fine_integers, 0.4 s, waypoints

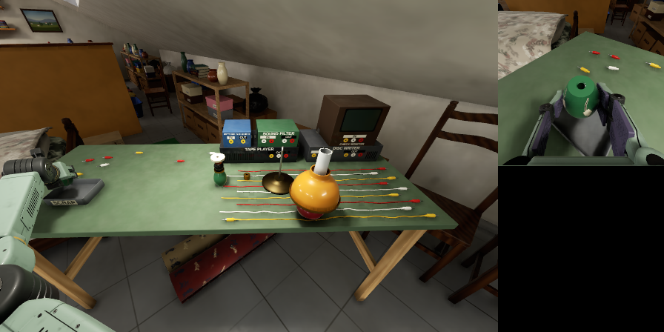R 820 655 879, 66 48 -58, 59 -81 0, 52. Base. Camera 244 -5 1309, 81 -5 -58, -6 -100 0
82028,65474,87902,-24359,-7914,-12654,5174,0,0,0

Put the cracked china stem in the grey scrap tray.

82228,65463,87102,-24343,-7890,-12671,4813,-18,29,-1
